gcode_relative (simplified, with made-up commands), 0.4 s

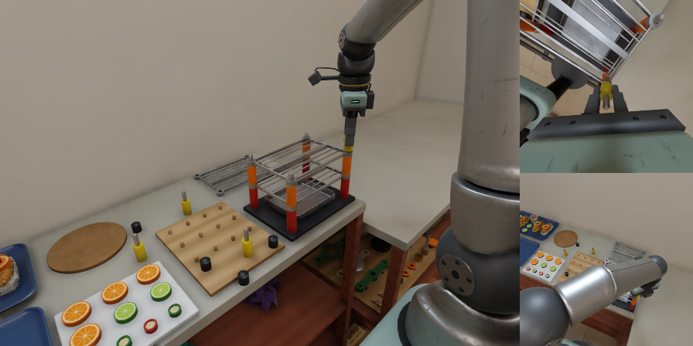R 397 -214 181, 0 0 -100, 64 -77 0, 21. Base. Camera 0 391 471, 69 -55 -47, -65 -76 -5

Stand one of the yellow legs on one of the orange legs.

G91 G1 X0.3 Y-0.8 Z-0.1 A0.0 B0.0 C0.0 S0.4
